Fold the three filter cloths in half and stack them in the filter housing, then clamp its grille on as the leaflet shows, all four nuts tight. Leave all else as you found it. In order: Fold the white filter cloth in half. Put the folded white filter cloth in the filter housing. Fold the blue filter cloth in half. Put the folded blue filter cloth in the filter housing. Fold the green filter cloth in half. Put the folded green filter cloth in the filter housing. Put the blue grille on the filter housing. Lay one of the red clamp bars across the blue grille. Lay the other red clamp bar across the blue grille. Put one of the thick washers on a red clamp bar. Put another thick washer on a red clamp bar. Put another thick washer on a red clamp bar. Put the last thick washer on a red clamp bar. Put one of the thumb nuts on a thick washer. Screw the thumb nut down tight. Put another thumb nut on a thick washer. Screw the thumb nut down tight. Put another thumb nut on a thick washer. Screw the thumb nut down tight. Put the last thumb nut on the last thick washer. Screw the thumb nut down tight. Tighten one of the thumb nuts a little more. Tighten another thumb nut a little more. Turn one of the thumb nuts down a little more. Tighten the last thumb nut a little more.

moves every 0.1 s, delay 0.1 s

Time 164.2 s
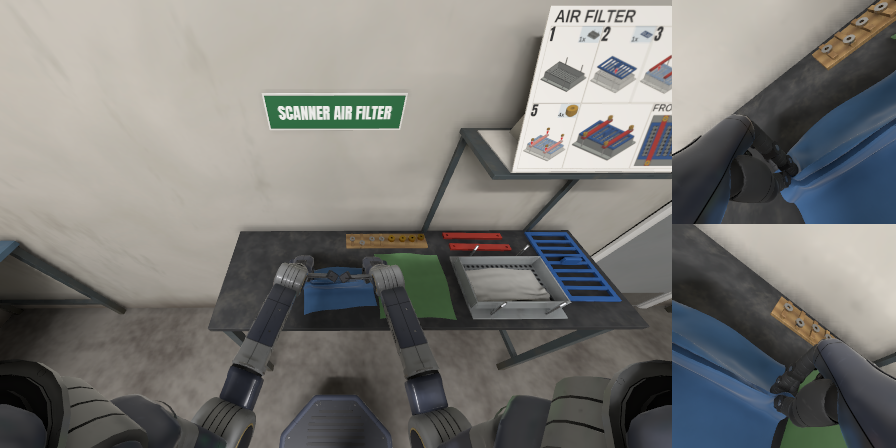C549 R524689349496600500499500600002t513544624i522554627m504568624r487555622l473557609e544639247 L476689350503600500501500400000t509455623i522450626m504436624r487448622l473446609e450640248 E500549

R500508493 L500507494
R500508494 L500508493
R500508494 L499508493
R500507493 L499508493
R500506494 L500507494
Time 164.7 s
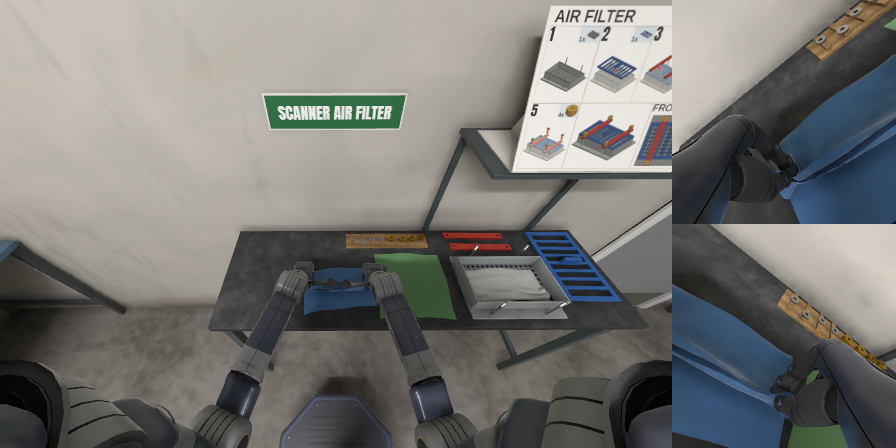C549 R524694347496600499499501600002t513544624i522555627m504568624r487555622l473557609e546640245 L475693347503600500501500400000t509455623i522450626m504436624r487448622l473446609e449640246 E500549

R500504496
hold
hold
hold
Rt504511496i498489496m500501501r500502500l499502501 Lt507490496i498508497m500500499r500498500l499498500
R500498499t503496500i499504500m500504501r500509500l499510501 L499499498t506505501i499494501m500495501r500488501l499492501
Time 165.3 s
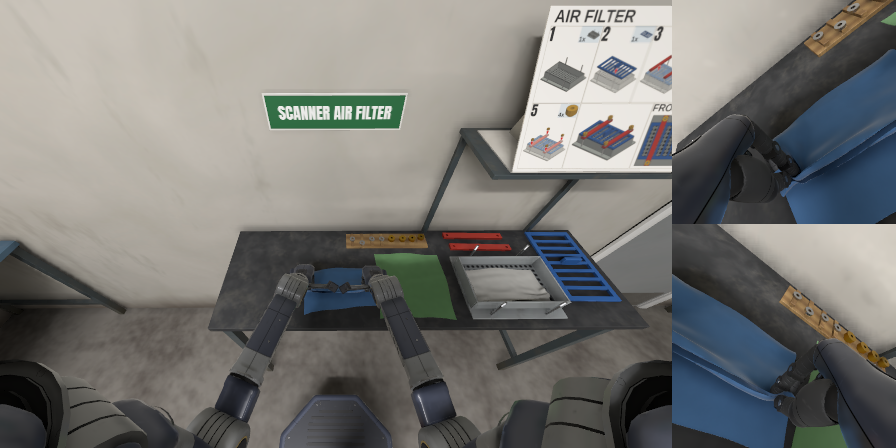C549 R524695345496600499499500600002t513544624i522555627m504569624r487555622l473557609e548640244 L476695346503600500501500400000t509455623i522450626m504436624r487448622l472446609e448640245 E500549

Rt503479501i499517500m500507501r500519500l499517501 Lt506522502i500477502m500489501r500477501l499481501
R500498498t503474501i499520499m500507501r501515500l500517500 L500498498t506527502i500476501m500489501r501482500l500481500
Rt501477500r501510500 Lt503523500i500479498r501491499l501488500
R500498499t500489499i500509498r500506500l501506499 Lt501511499r500494499l501491499
R500498499501500500500t500496500i500503499 L500499498i500496499
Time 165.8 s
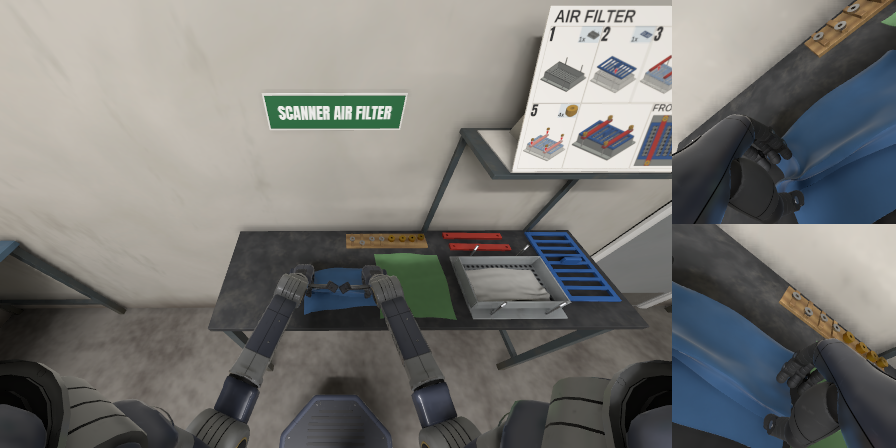C549 R524694345496600500499500600043t515517624i521575626m504576625r488575622l472577610e548640244 L476694346503600500501500400044t515483624i521424626m504424625r488426622l472424610e448640245 E500549

R500498499 L500498498500500499500
R500496499499499499500l500501500 L500496499499500499500
R500494499 L500494500
R499493500499500500500 L500493500499500500500
R500493500498500500500 L500493500498500500500
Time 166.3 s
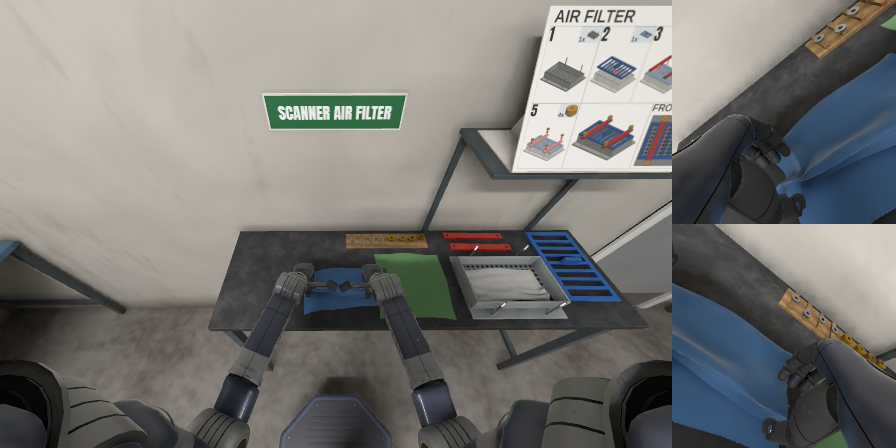C549 R524693345497600499498501600045t515516625i521576625m504576625r488577622l472579609e548640244 L476693345504600499501499400045t515483624i521423625m504424625r487423622l472421609e448640245 E500549

R500493500498500500500 L500493500498500500500
R500493500 L500493500498500500500
R500493500499500500500 L500493500498500500500
R500494501498500500500 L500493500498500500500
R500497506496500501500 L500497503497500500500
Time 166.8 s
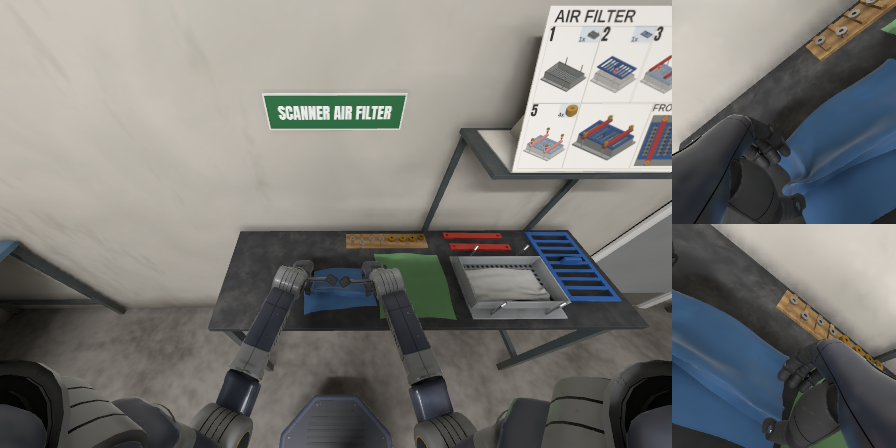C549 R524689346497600495498504600045t515516625i521576625m504576625r488577622l472579609e545640246 L475689346504600495501495400045t515484624i521423625m504424625r487423622l472421609e449640247 E500549

R500500512495500501500 L500501507496500500500
R500502515495500501500 L500503509495500499500
R500503515495500500500 L500502509494500499500
R500502514495500500500 L500502508494500499500
R500501513495501501500 L500501507496500499500
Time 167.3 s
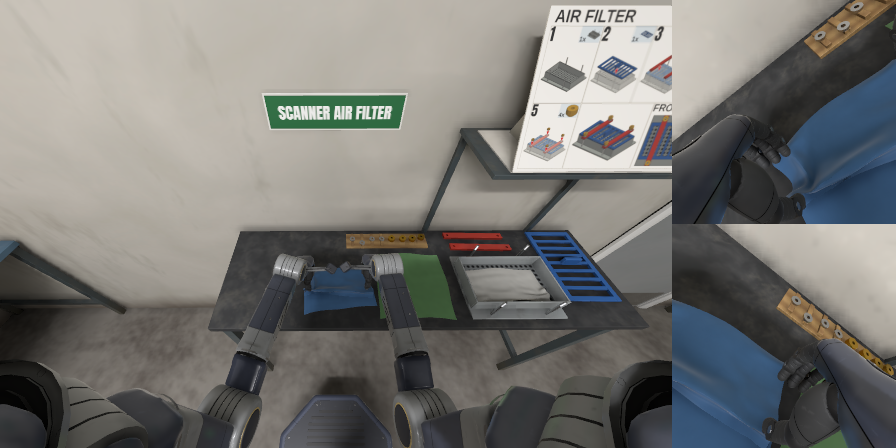C549 R524690353496599485498515599045t515516625i521576625m504576625r488577622l472579609e536637257 L476690350506599485501485401045t515484624i521423625m504423625r487423622l472421609e453638256 E500549

R501500507 L500501503498500500500
hold
R500499498 L500499499500500500500
hold
R499500499 L500500499
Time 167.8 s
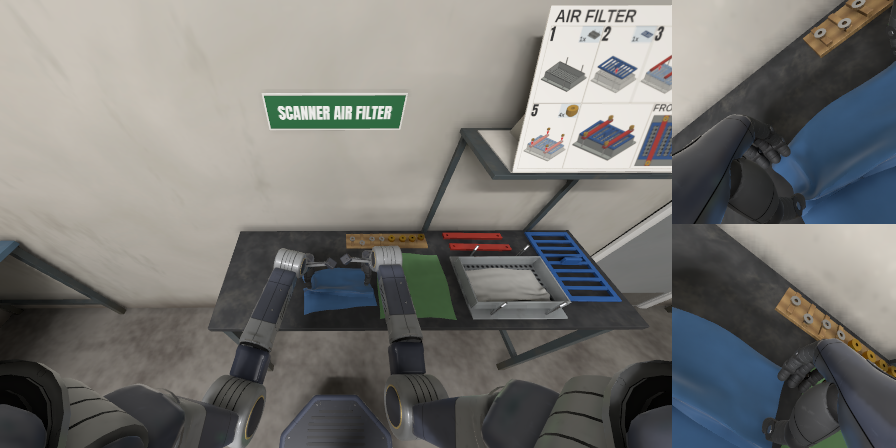C549 R524690355495598483499517599045t515516625i521576625m504576626r488577622l472579609e534636260 L476690351506598483501483402045t515484624i521423625m504423625r487423622l472421609e453638258 E500549

R499504499 L499504499
R498508499 L498507499
R497510499 L497509498
R497510498e495498502 L498509498
R497509498500500500500e495498502 L498509498
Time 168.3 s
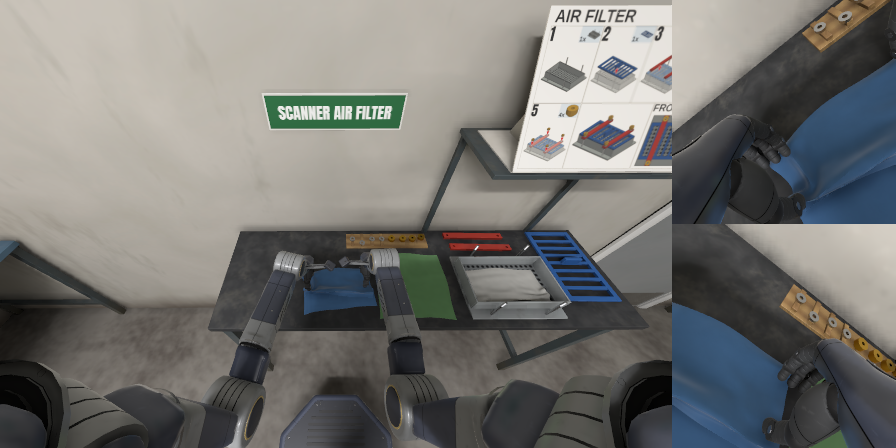C549 R523694355495598483499517599045t515516625i521576625m504576626r488577622l472579609e534636260 L475694351506598483501482402045t515484624i521423625m504423625r487423622l472421609e453638258 E500549

R497509498 L498508499
L499506499
R500501499 L500501499
hold
hold
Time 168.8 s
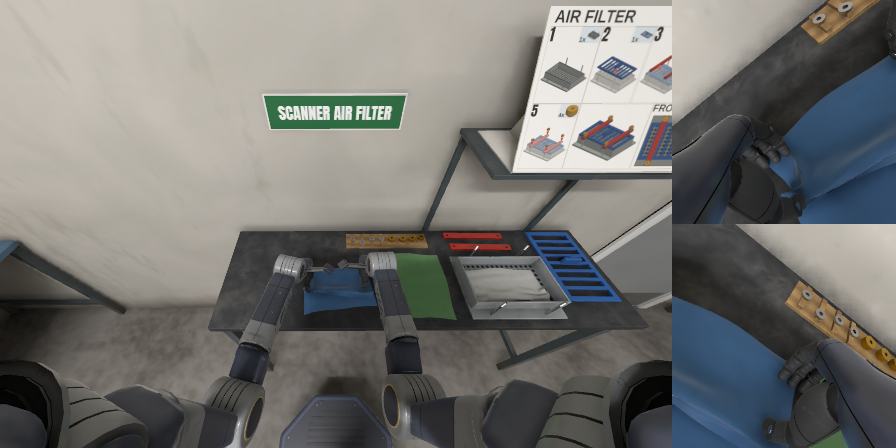C549 R522697355495598483499517599045t515516625i521576625m504576625r488577622l472579609e533636260 L474697351506598483501483402045t515484624i521423625m504424625r487423622l472421609e453638257 E500549

Rm500501500
hold
R500500499
R500501499 L500501499
R500502499
R500502499 L500502499
R500502498
Rm500502501 Lm500499501
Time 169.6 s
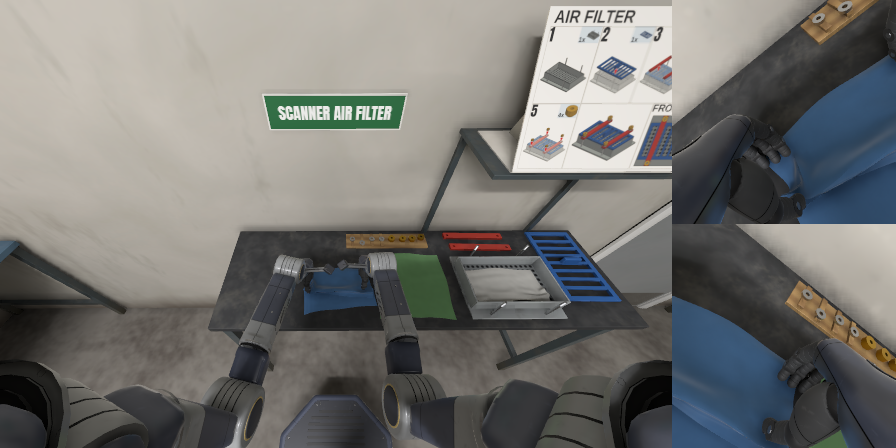C549 R522697355495598483499517599044t515516625i521576625m504576625r488577622l472579609e533636261 L474697351506598483501483401045t515484624i521424625m504424625r487423622l472421609e453638258 E500549

hold
Rm501502501
Rm501503501 Li500499500
R500502500 L500502501m500498501
R500502504m500503501 L500502505
R500502507i500501500 L500502508m500497501
R500501509 L500502510m500495501
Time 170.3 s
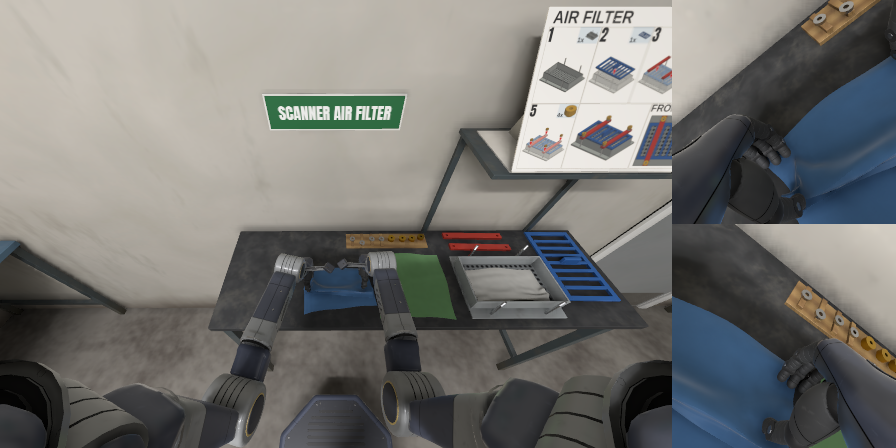C549 R522698357495598483499517599043t515516625i521575625m504574624r488577622l472579609e532635263 L474698354506598483501483401043t515484624i521425625m504426625r487423622l472421609e454638261 E500549

R500501509i500503501m500506502 L500502511i500497500
R500501509 L500502510i500496500m500493501
R501502509i500504501m500507502 L500501510i500494501m500492502
R501502508 L500501510m500492502
R501501509i501506501m499508502 L500501510i500495501m500492502
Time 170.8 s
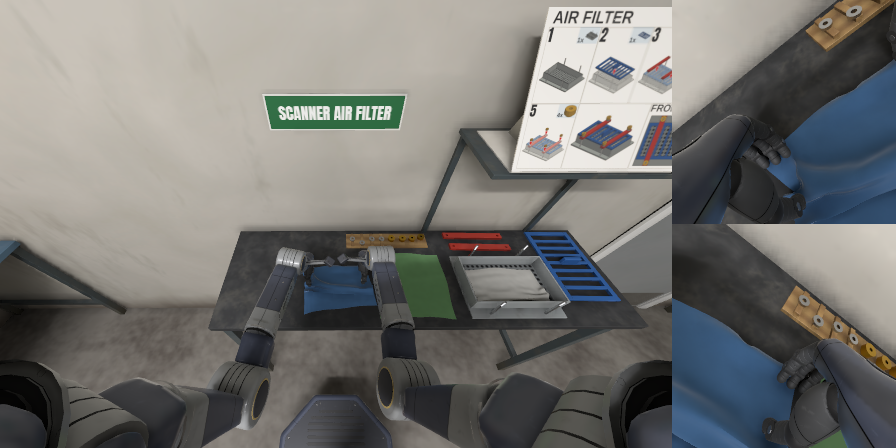C549 R522698362495598483499517599042t515516625i521574625m504574625r488577622l472579609e531633268 L474697359506598483501483401044t515484624i521424625m504425625r487423622l472421609e455636266 E500549

R501501509i501506500m499509502 L500502510i500495500
R500501509i501506500 L500502510m500492502
R500501509 L500502510
R501502509m500508502 L500501510
R501502509i500503500 L500501510m499491502
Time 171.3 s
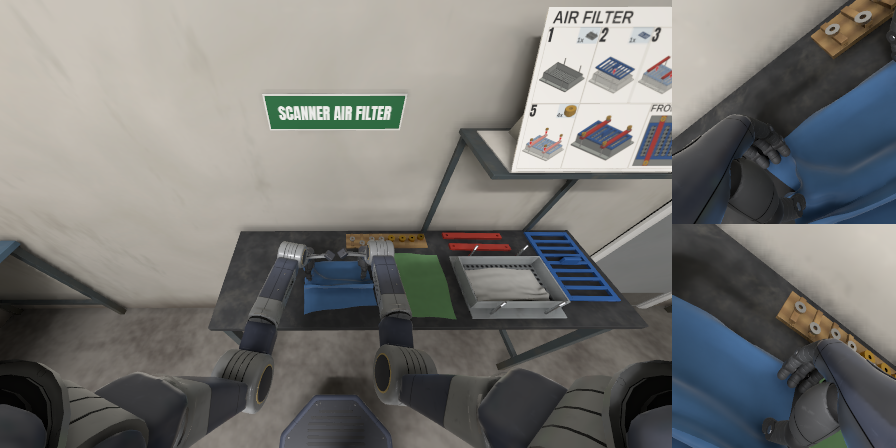C549 R522697366495598483499517599046t515516625i522578625m504576625r488577622l472579609e530631272 L474697363506598483501483401045t515484624i521422625m504424625r487423622l472421609e456635270 E500549

R501502509m500509502 L500501510
R501501509 L500501510i500498501
R501501509i500502500 L501502510i500499501
R501502508 L501501510i500500501
R500501508 L500501510
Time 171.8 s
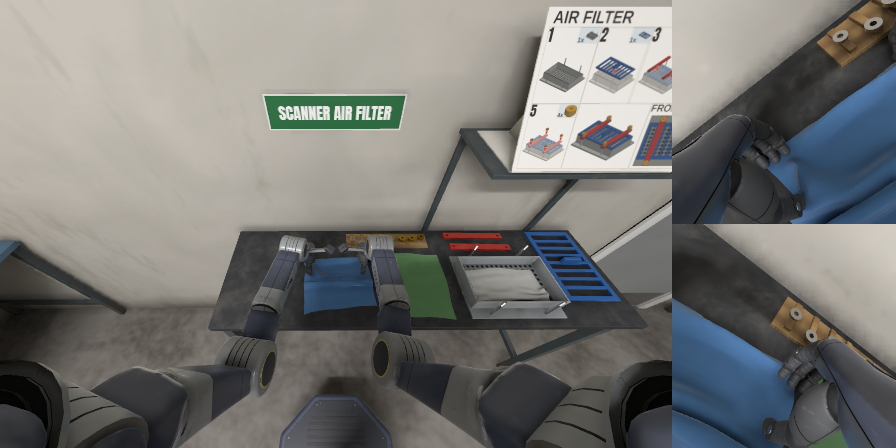C549 R522697371495598483499517599046t515516625i521579625m504576625r488577622l472579609e529629277 L475697369506598483501483401046t515484624i521423626m504423625r487423622l472421609e457632276 E500549

R500501509i499500501m499509502 L500502510i501498500
R501501510 L500502510
R501501509i500499500m499509501 L500502510
R501501508m500509501 L500501510
R501502508 L500501510m500492502
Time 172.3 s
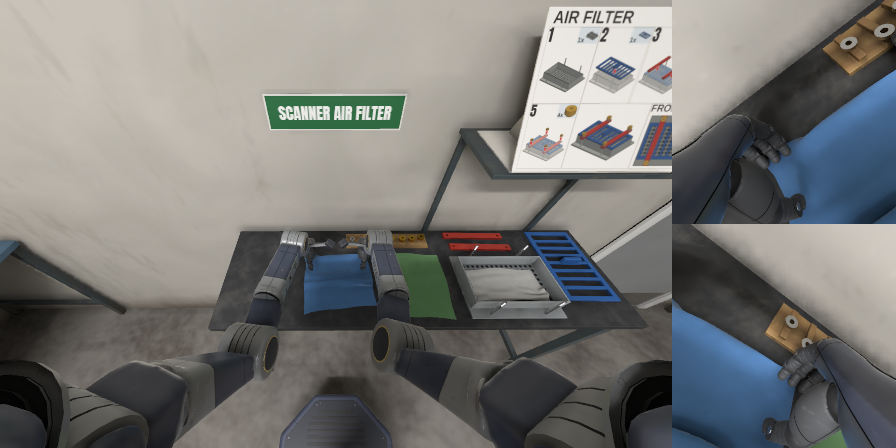C549 R522697375495598483499517599046t515516625i521578626m504578626r488577622l472579609e529626281 L475697374506598483501483401046t515484624i522423626m504423625r487423622l472421609e458629280 E500549

R501501507i500499500m500508501 L500501508i499498499
Li499499499
Rm500507502 Lm500492501
R500501499m500506502
Li500501500
R500497499m500505501 L500497500
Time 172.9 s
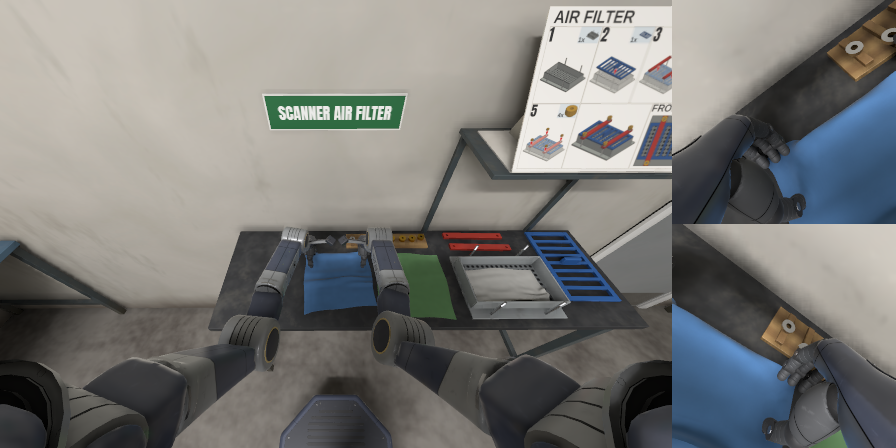C549 R522697377495598483499517599046t515516625i521577626m504579626r488577622l472579609e529625284 L475697376506598483501483401047t515484624i521422625m504422625r487423622l472421609e458627283 E500549

R500490499 L500490500
R500488495m500502500 L500488494m500497501
R500493486502500500500m500495499 L500492483502500500500m500505499
R501498479504499500500m500494499 L500498475504500500500m500507499
R501499477504500500500m500495499 L501499474504500500500m500506499
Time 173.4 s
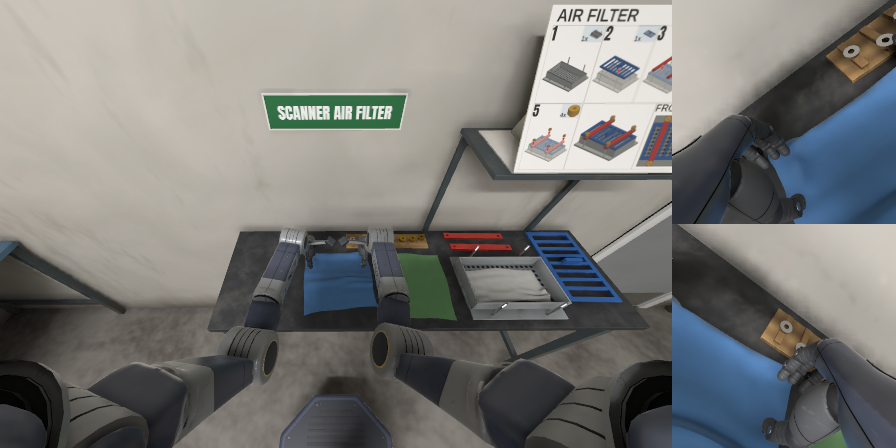C550 R523694371495599486498514599046t515516625i521577626m504579626r488577622l472579609e529629275 L475694370506599486501486401047t515484624i521423625m504420626r487423622l472421609e457632274 E500549

R501499478503500500500 L501499475503500500500
R501501480503500501500 L500500476503500500500
R501501486503500501500 L500501482503500500500
R501500493
L500500498
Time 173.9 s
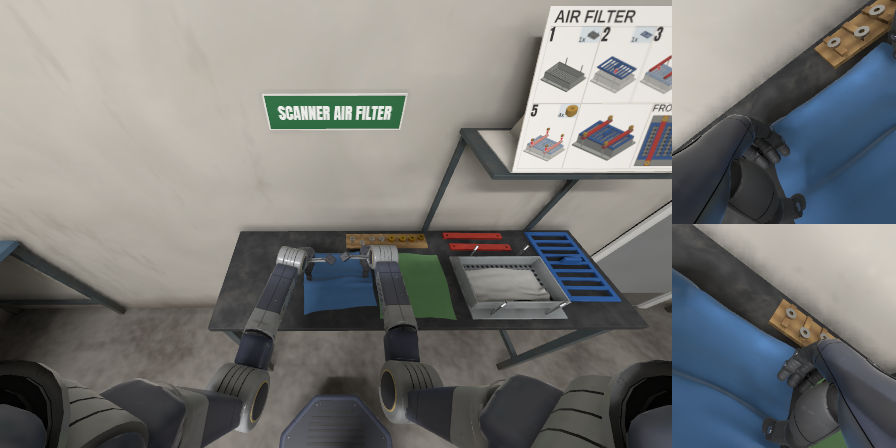C549 R523694364495599491498509600045t515516625i521577626m504577625r488577622l472579609e532634265 L475694361506599491501491400046t515484624i521423625m504423625r487423622l472421609e454637263 E500549

R500500499
L500500499
R500499492499500500500 L500499491499500501500
R501498480498500500500 L501499478498500501500
R502498471498500500500 L502499469497500500500
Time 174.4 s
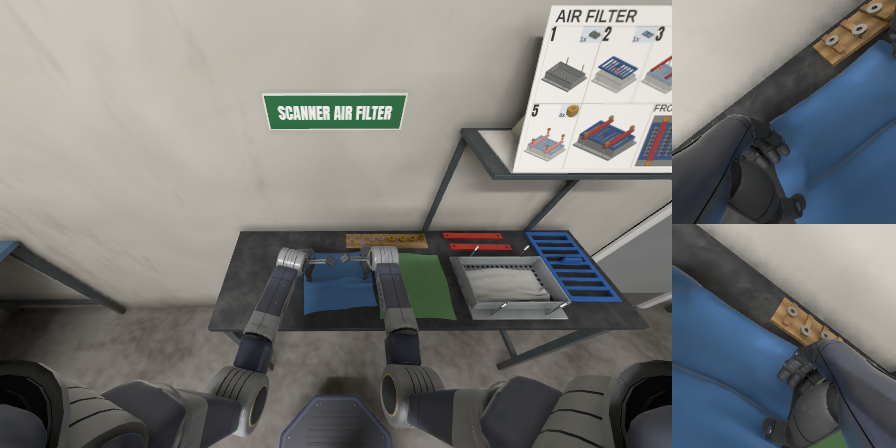C550 R523694361495599490498510599045t515516625i521577626m504577625r488577622l472579609e533635263 L475694358505599490501490401046t515484624i521423625m504423625r487423622l472421609e454637261 E500549

R502498468497500500500 L503498466497500500500
R501499469497500500500 L502498466497500500500
R501499470497500500500 L502499467497500500500
R502499471497500500500 L502499467497500500500
R502499470496500500500 L502499467497500500500
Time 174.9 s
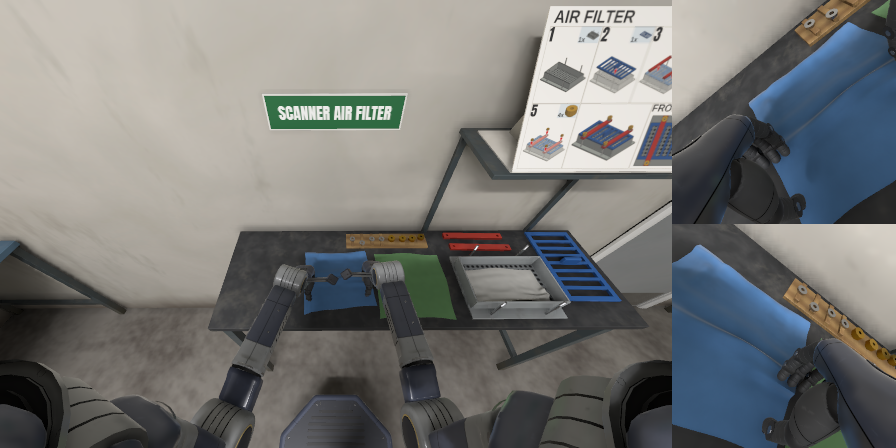C549 R524693345495599485498515599045t515516625i521577626m504577625r488577622l472579609e541639251 L476693340505599485502485401046t515484624i521423625m504423625r487423622l472421609e450640249 E500549

R501502476 L502502474497500500500
R500506487 L501506486
R500509495 L500508495
R500509498 L499509499
R501507499 L499508499
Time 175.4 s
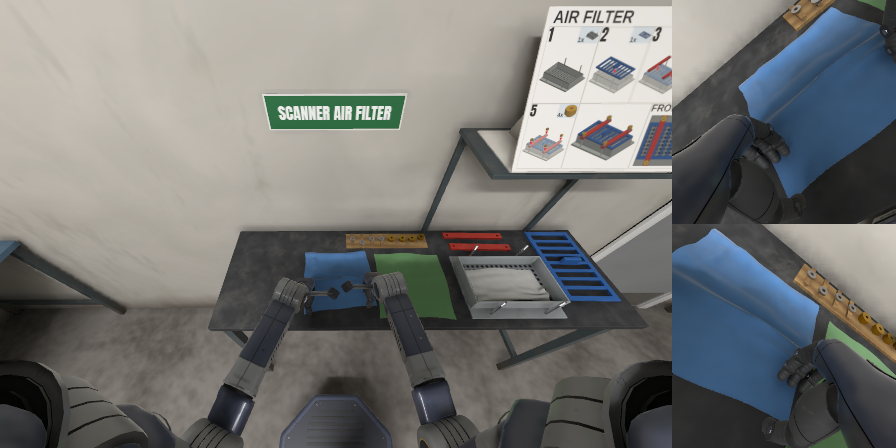C549 R525696337495598482498518598045t515516625i521577626m504577625r488577622l472579609e547640245 L477696332505598482502482402046t515484624i521423625m504423625r487423622l472421609e446640242 E500549

hold
hold
R500500498
hold
hold
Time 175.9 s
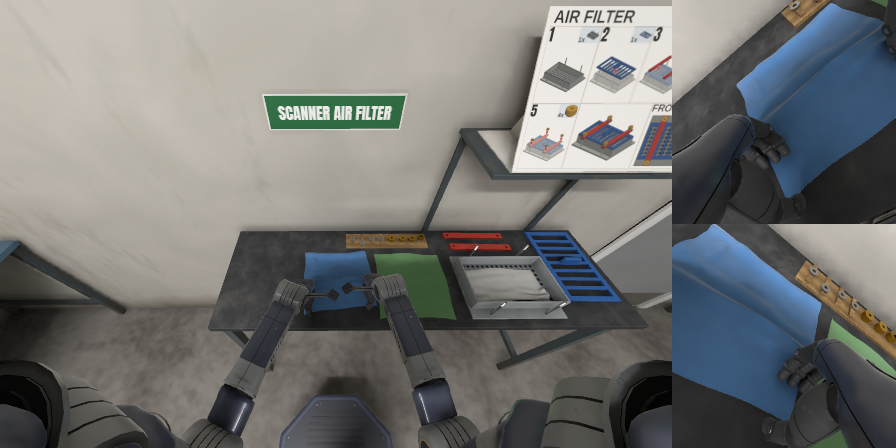C549 R525697337495598483498517598045t515516625i521577626m504577625r488577622l472579609e547640244 L477697332505598482502482402046t515484624i521423625m504423625r487423622l472421609e446640241 E500549

L500501499
R500501499
L500502498
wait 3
R500501495 L500501496
R499501491m500500501 L499501494
R499501489 L499502493
R499502488 L499502493
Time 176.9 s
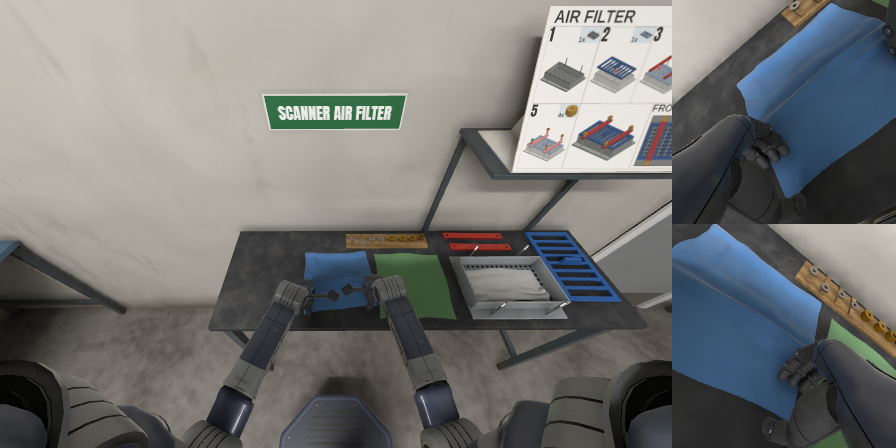C549 R525697336495598483498517599046t515516625i521577626m504579625r488577622l472579609e549640243 L477697331505598483502483402046t515484624i521423625m504422625r487423622l472421609e446640240 E500549

R499502488m500497500 L499502492
R499502488m500496500 L499502492m500503501
R500502488m500495500 L499502492
R500502488 L499502492m500504500
R499502488m500495500 L499503491m500505500
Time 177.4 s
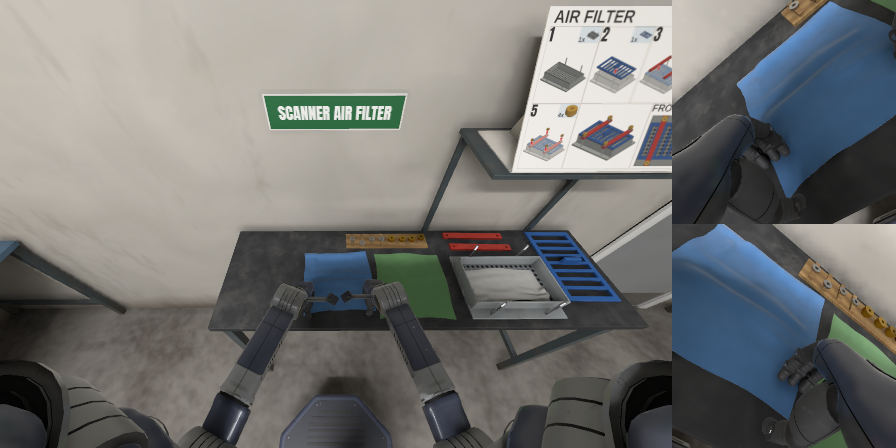C549 R524697331495598483498517599046t515516625i521577626m504578626r488577622l472579609e554640239 L476697329505598483502483401047t515484624i521423625m504420626r487423622l472421609e444640238 E500549

R499501488 L499503491m500505500
R500501488 L499502492m500505500
R499502489 L499502492
R499502489 L500502492
R499501489 L500502493
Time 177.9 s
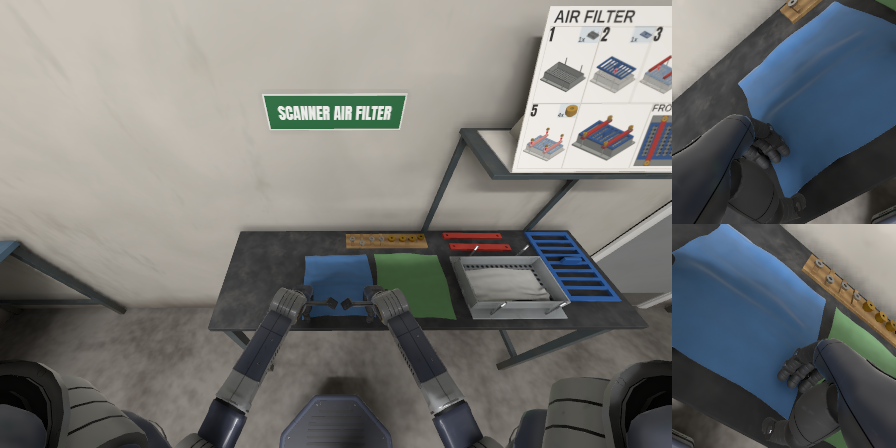C549 R524697326495598483498517599044t515516625i521577626m504576626r488577622l472579609e558639237 L476697326505598483502483401046t515484624i521423625m504423626r487423622l472421609e444639236 E500549

R499501492m501498499 L500502494m500503499
Rm501499499
hold
R500501498 Lm500501500
Rm499502501
R500499498 L500499499m500500501
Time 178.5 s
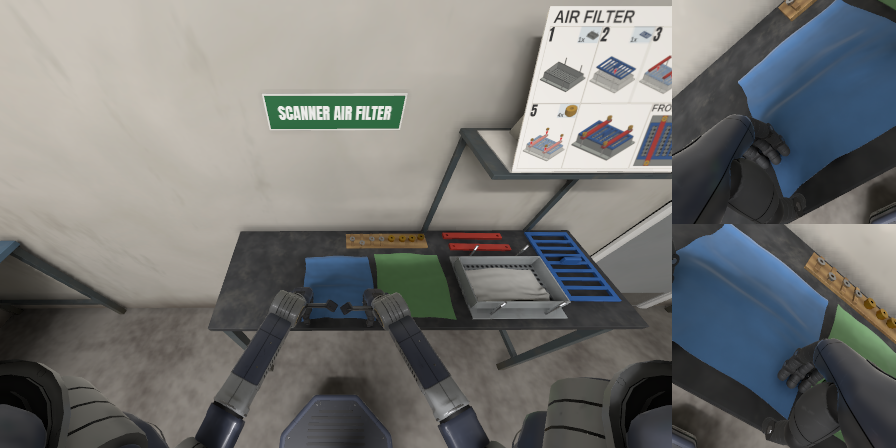C549 R524697324495598483498517599045t515516625i521577626m504575625r488577622l472579609e560639235 L476697325505598482502482402045t515484624i521422625m504425625r487423622l472421609e443639235 E500549

R500492498 L500491499i500501501m500499501
R500485502 L500485501
R499488512501500500500 L500488511501500500500m500499499
R499495522 L500495521502500500500m500499500
R500499527502500500500 L500499526503500500500m500499500
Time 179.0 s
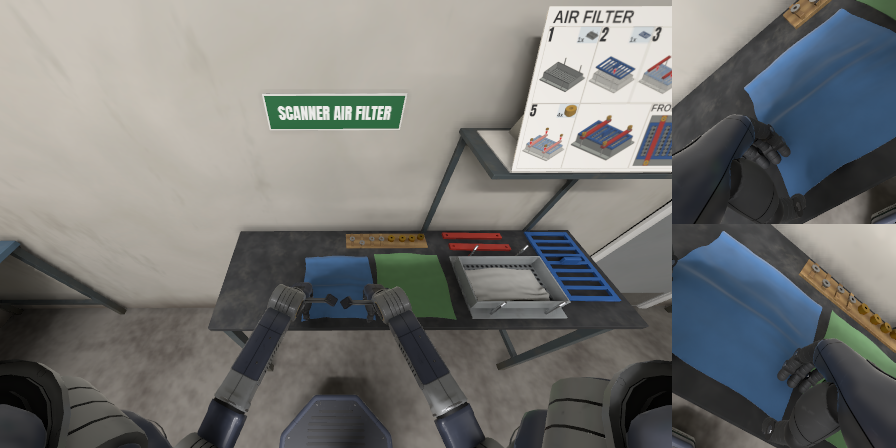C549 R524693327495598483498517599045t515516625i521577626m504576626r488577622l472579609e558639237 L476693328505598483502483401045t515484624i521423626m504424625r487423622l472421609e444639237 E500549

R500500528503500500500 L500500527503500500500m500499500
R500500527 L500499526503500499500
R500499526503500500500 L500498525503500499500
R500498525503501500500 L500499524503500500500
R500499526503501500500 L500499524503500500500
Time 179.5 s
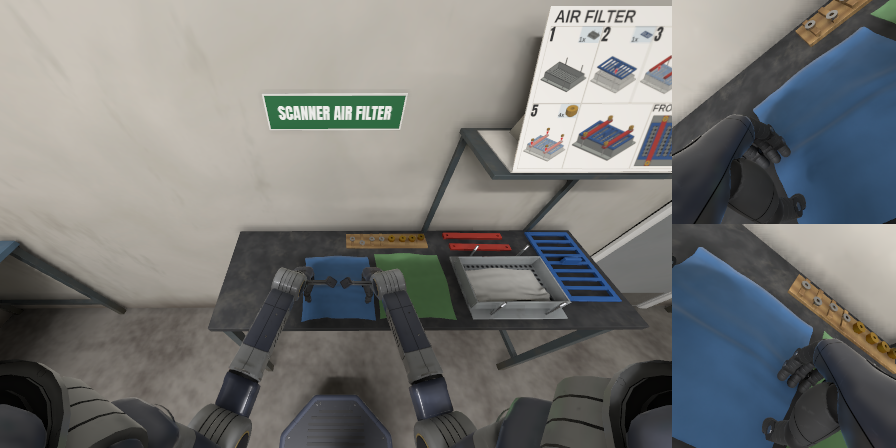C549 R524693342495599487498513599045t515516625i521577626m504577626r488577622l472579609e546640246 L476693342506599487501487401045t515484624i521423626m504423625r487423622l472421609e449640247 E500549

R500499527503500500500 L500499525503500500500
R500499524 L500499523
R501499513 L500499513
R501499503501500500500 L500499503501500500500
hold
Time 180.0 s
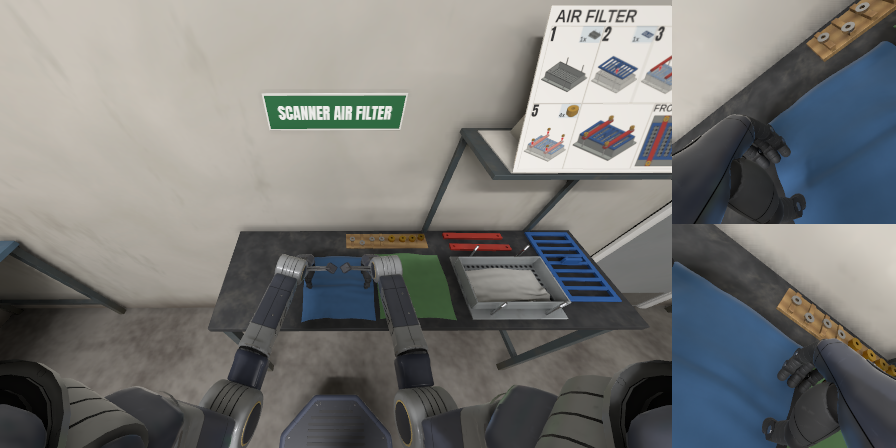C550 R524693353495599490499510599045t515516625i521577626m504577626r488577622l472579609e538638255 L476693353506599490501490400045t515484624i521423626m504423625r487423622l472421609e452638255 E500549

hold
hold
R500501500 L500501500
R500503501 L500503501
R500506502501500500500 L500505501
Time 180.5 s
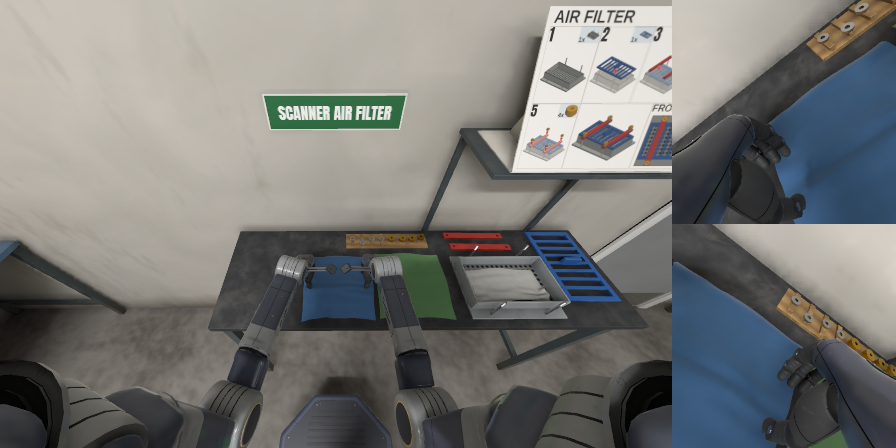C549 R524694354495599490499510600045t515516625i521577626m504577626r488577622l472579609e538638255 L476694353505599491501491400045t515484624i521423626m504423625r487423622l472421609e452639256 E500549

R500507502 L500506501
R500506501 L500507501
R500506502 L500507501501500500500
R500506502 L500506501
R500503501501500500500 L500504500
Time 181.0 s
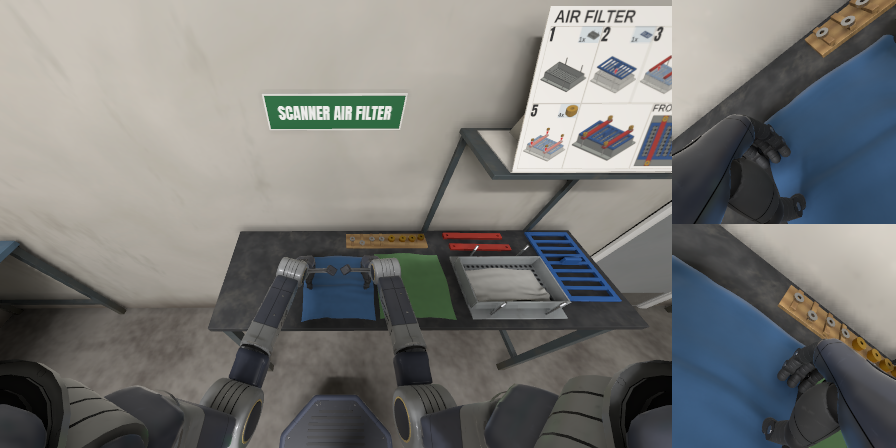C549 R524697356495599491499509600045t515516625i521577626m504577626r488577622l472579609e537637257 L476698354505599491501491400045t515484624i521423626m504423625r487423622l472421609e452638257 E500549

R500501499
hold
Rm500501500
hold
Lm500499501
Rm501501500 L501501499
R500501499 Li500499499
L500502499m500498500
Lm500497501
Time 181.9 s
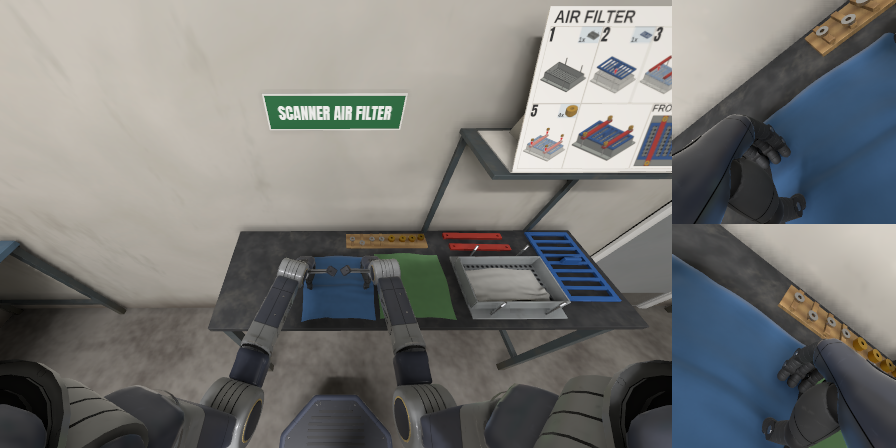C549 R524698356495600492499508600045t515516625i521577626m504576625r488577622l472579609e538637257 L476698355505600492501492400045t515484624i521424626m504424625r487423622l472421609e453638257 E500549

Rm500502501
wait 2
R500500498 L500502497m500496501
R500501495 L500502494
R500501493 L500502492
R500501491 L500502491
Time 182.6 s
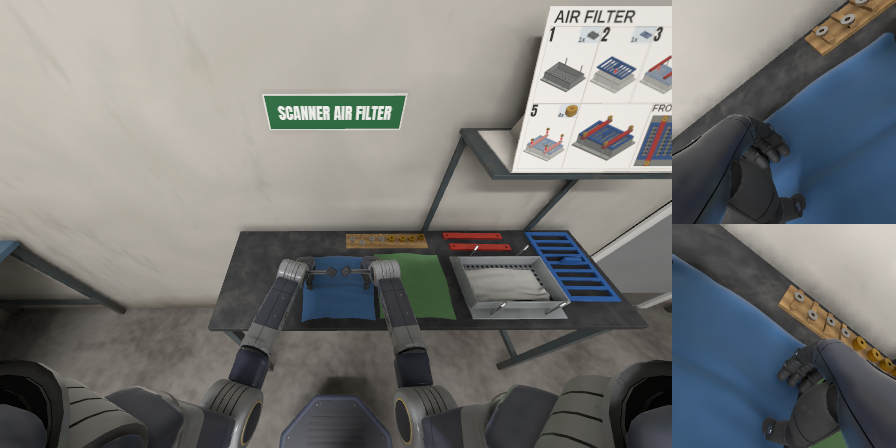C549 R524698355495600492499508600046t515516625i521577626m504580626r488577622l472579609e539638255 L476698354505600493501493400047t515484624i521423625m504421625r487423622l472421609e452639256 E500549

R500502490 L500503490
R500502490m500497500 L500503489m500502501
R500502490m500495500 L500503488m500505500
R500502490 L500504488m500507500
R500502490m499494500 L500504489m500508499
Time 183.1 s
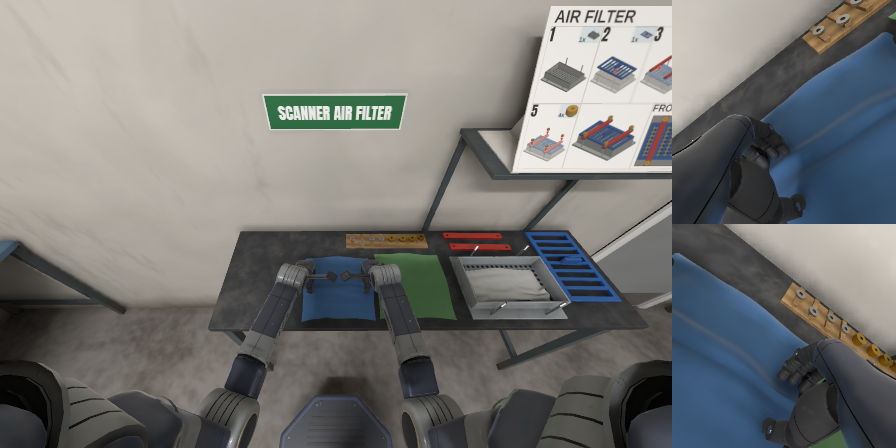C549 R524698351495600493499507600047t515516625i521577626m504580626r488577622l472579609e541639252 L476698350506600493501493400049t515484624i521423625m504417626r487423622l472421609e451639252 E500549

R500502490m499494499 L500503489m500509499
R500502490 L499503489m500509499
R500502490m500495499 L499503490i500501501
R500502492 L500503492
L500502494
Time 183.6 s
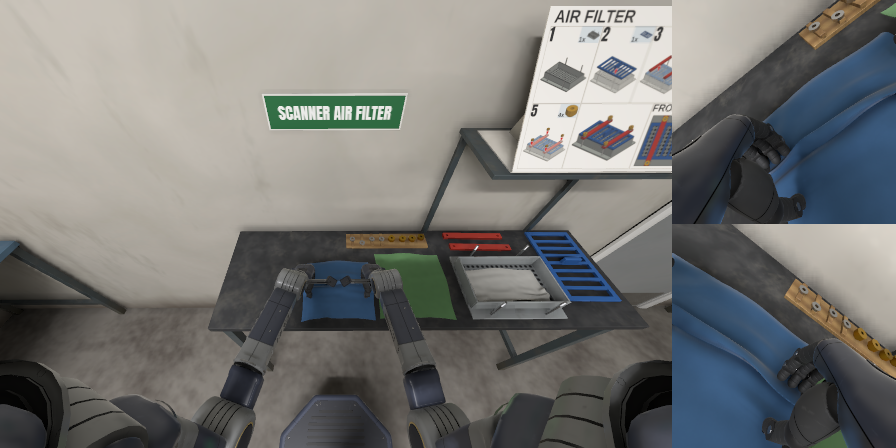C549 R524698347495600492498508600045t515516625i521577626m503576625r488577622l472579609e544639249 L476698347506600493501493400045t515484624i521423626m504424625r487423622l472421609e450640249 E500549

Rm501498500
hold
Lm501502500
R501500497500501499500 L500501497500500501500
R501498497502501498500m500499500 L500500497502500502500
R501498500504500498500 L501499500504500502500
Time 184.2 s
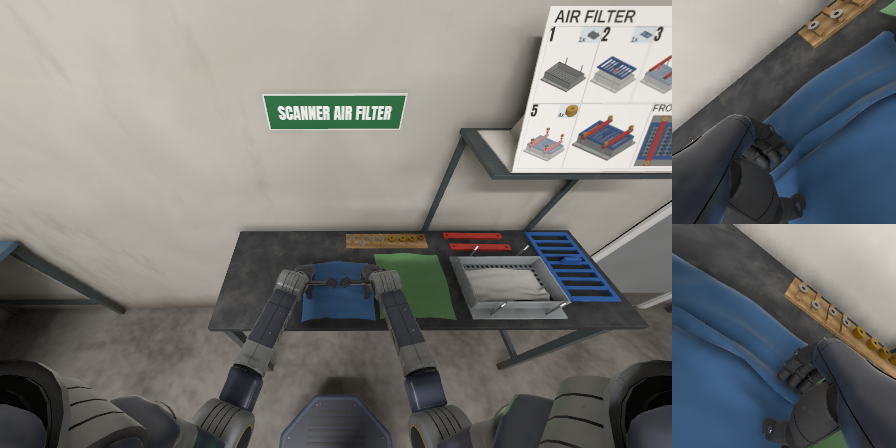C549 R524698347496600493499507600044t515516625i521577626m504575625r488577622l472579609e544639248 L476698346505600493501493400045t515484624i521423626m505425625r487423622l472421609e450640249 E500549

R500498504506500500500m500501501 L501499504505500501500m500501500
R499499507506500500500m500502501 L500499507506500500500m499498500
R499500508506500500500m500502500 L500500508506500500500m499497500
R499500506 L500501506504500500500
R500502502502500500500 L500502503
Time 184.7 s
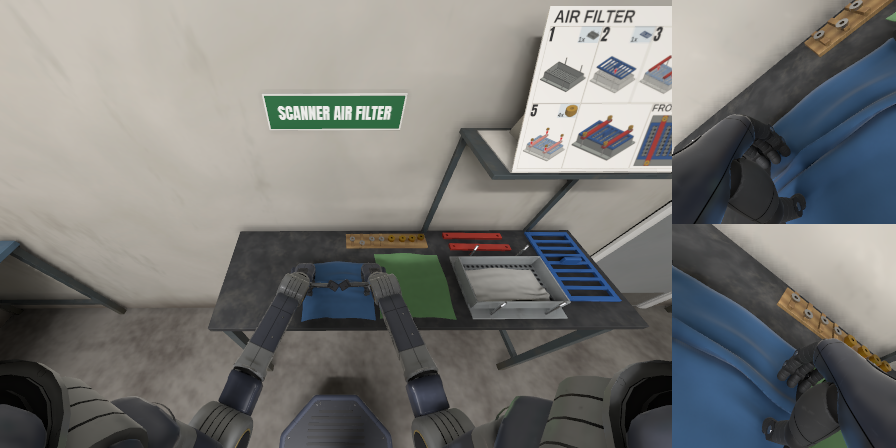C549 R524698350496600503499497600045t515516625i521577626m504577625r488577622l472579609e545639247 L476698350503600503501503400045t515484624i521423626m504424625r487423622l472421609e449640248 E500549

R501502500 L499502500501500500500
hold
Lt499498500
Rt499500500
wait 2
R500501500t498500500
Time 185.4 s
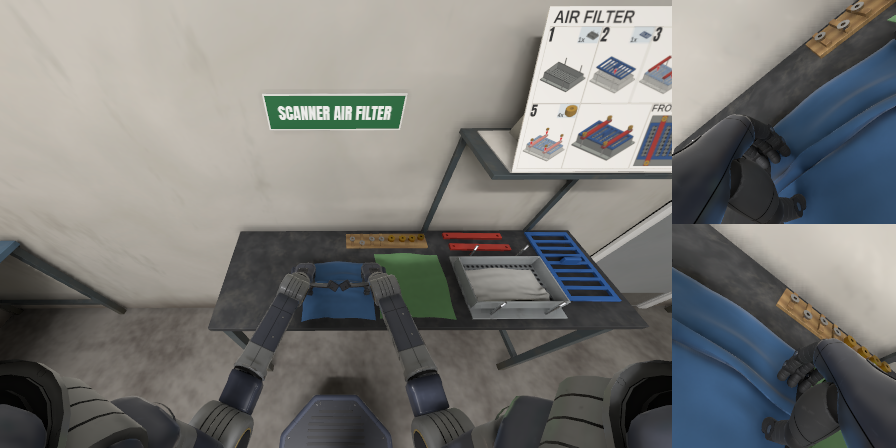C549 R524698351496600504499496600045t516517625i521577626m504577625r488577622l472579609e545639247 L476698350503600504501504400046t516484624i521423626m504423625r487423622l472421609e449640248 E500549

R500502500 Lt499498501
R500502499 Lt498498501
Rt498501499
Lt498498500
hold
Rt499501500 Lt498497499
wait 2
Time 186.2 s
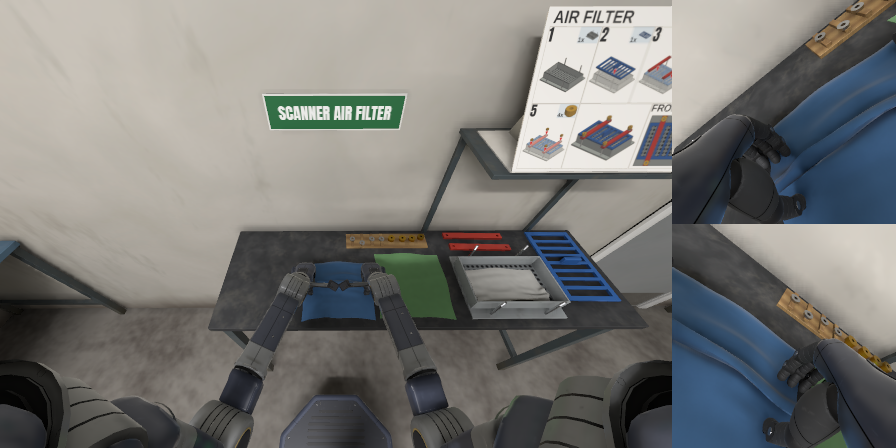C549 R524698351496600503500497600045t515516624i521577626m504577625r488577622l472579609e545639248 L476698350503600504501503400045t515484625i521423626m504423625r487423622l472421609e449640248 E500549

Rt499505501i500494500m500495500r500494500l500495500 Lt499494500i500506500m500505500r500505500l500504500
Rt500505501 Lt500494500
Rt500505500i500494500m500495500r500494500l500495500 Li500507500m500505500r500506500l500504500
Rt500506500i500494500m500495500r500494500l500495500 Lt500499500i500507500m500505500r500506500l500504500
Ri500494500m500495500r500494500l500495500 Li500507500m500505500r500506500l500505500
Rt500501500i500494500m500495500r500494500l500495500 Li500507499m500505500r500506500l500505500
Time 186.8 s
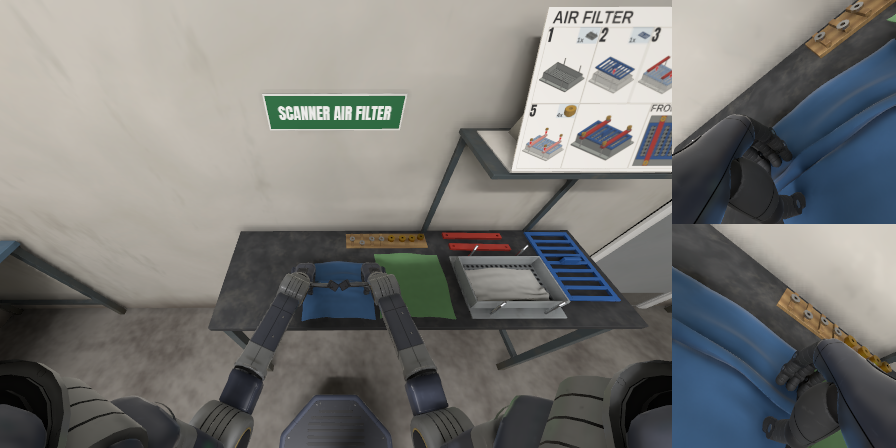C549 R524698351496600503499497600037t515518625i521569626m504570625r488569622l472573609e545639248 L476698351503600503501503400037t516482625i521431626m504430625r487430622l472426609e449640249 E500549

R501501500i500494499m500495500r500494500l500495500 L500502500i500507499m500505500r500506500l500505500
Ri500494500m500495500r500494500l500495500 Li500506500m500505500r500506500l500505500
Ri500495500m500495500r500494499l500495500 Lm500505500r500506500l501506500
Ri500495500m500495500r500494499l501495500 Li500505500m500505500r500506500l501506500
Ri500494500m500495500r500494500l501495500 Li500506500m500505500r500506500l500506500
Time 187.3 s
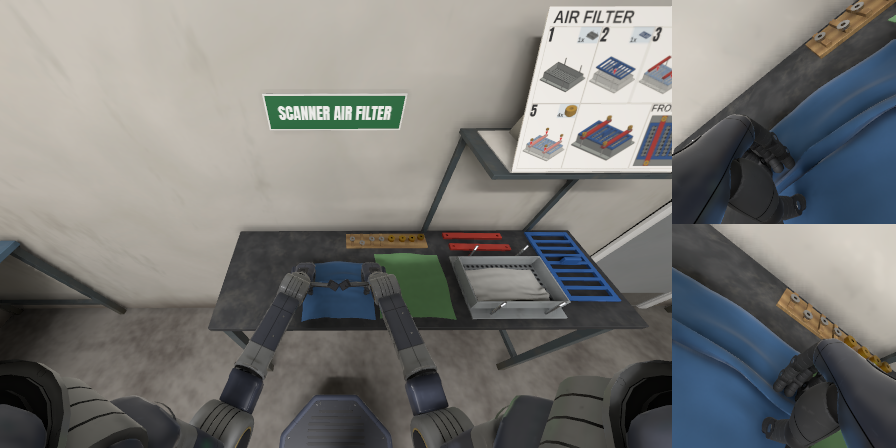C549 R524698351496600503500497600028t516517625i521559626m504562625r487558622l472564609e545639248 L476698351503600503501503400029t515484625i521442626m504438625r487440622l472435609e449640249 E500549

Ri500494500m500495500l500495500 L499501499i500506500m500505500r500506500l500506500
Ri500494500m500495500r500495500l500495500 Li500506500m500505500r500506500l500506500
Ri500494499m500495500r500494500l500495500 Li500506499m500506500r500506499l500506500
R500502499i500494499m500495500r500494500l500495500 L500502499i500506499m500506500r500506499l500506500
Rm500495500l500495500 Lm500506500l500506500
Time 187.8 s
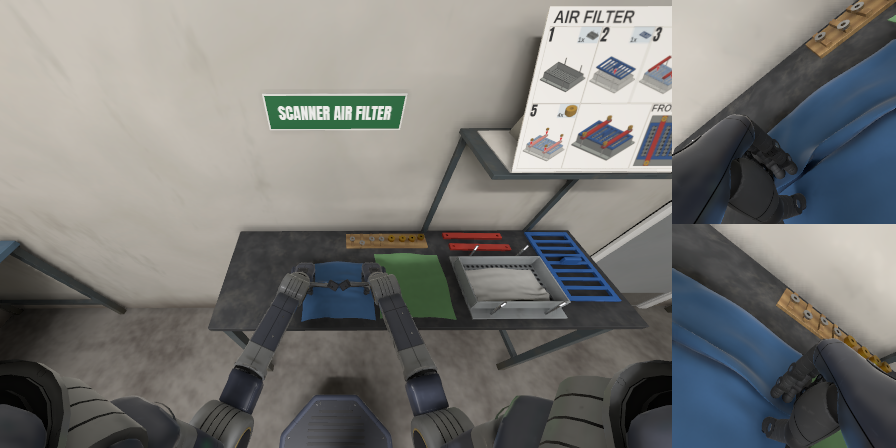C549 R524698351496600503500497600020t516517625i521551626m504555626r487551622l472557609e545639248 L476698350503600504501503400021t516484625i521449626m504446626r487449622l472444610e449640248 E500549

R500501499m500494499l500494500 L500501499m500506499l500505500
Rt499509499m500499499 Lt500486498i500501499m501502498
Rt500516498i500497499m500498499 Lt501479497i499505499m501503498
R500502499t501522496i499495498m500497499 Lt501475495i499507497m501503498
R500501500t501522495i499494497m500495498 Lt501484496
